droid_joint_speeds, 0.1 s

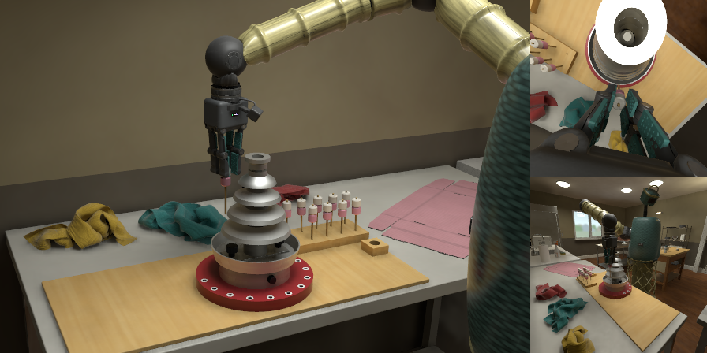R joints 120 30 56 99 115 70 70, 762 -90 261, 0 0 -100, 24 97 0, 19. Torso joints 774. Base. Camera -53 1019 715, 51 -79 -33, -84 -55 3

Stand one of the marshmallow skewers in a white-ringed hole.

[0.02, -0.21, -0.04, -0.05, 0.12, -0.08, 0.78, 0.87, 0.000, 0.000, 0.000, 0.00]
